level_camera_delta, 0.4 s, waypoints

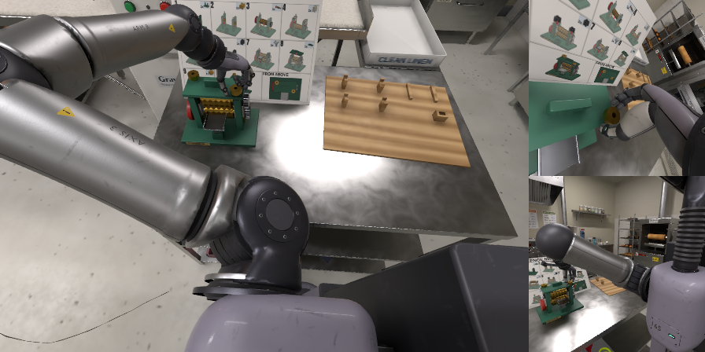R -72 410 490, -1 100 -1, 83 2 56, 37, tips 13 14 104, 20 64 106, 6 64 105, -9 34 55. Base. Head -86 60. Camera 572, 0 87 50, 100 0 0

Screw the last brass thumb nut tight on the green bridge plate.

R501498499502396500500t500500500i500500500r500500500 B500500500
